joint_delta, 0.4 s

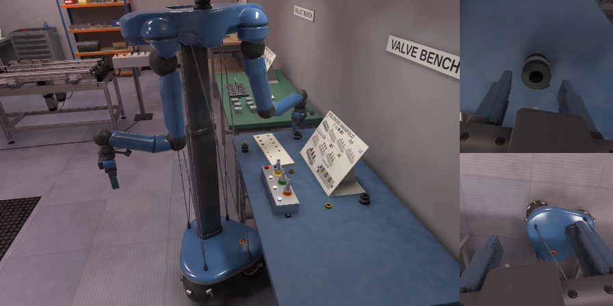R joints 97 -7 120 0 -113 0, 43 -513 152, 0 0 -100, -99 12 0, 94. L joints 103 11 84 0 -96 87, -16 633 71, 0 0 -100, -18 98 0, 60. Torso joints 845. Base. Camera 1294 -594 959, -75 41 -52, 50 87 -3

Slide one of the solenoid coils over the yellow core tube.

L500505419500576499500
